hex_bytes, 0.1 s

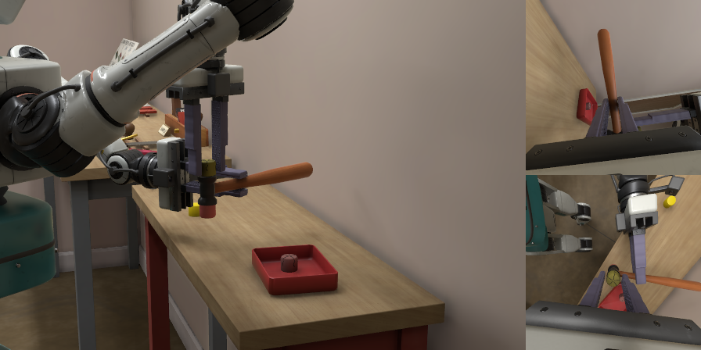R -95 275 1283, 0 100 0, 74 0 67, 39. L -43 317 1330, 85 0 -53, 0 -100 -1, 21. Base. Camera 442, 0 22 98, 100 0 0

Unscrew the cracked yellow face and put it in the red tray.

800800800800800800FFC800800800800800800FFF800800800
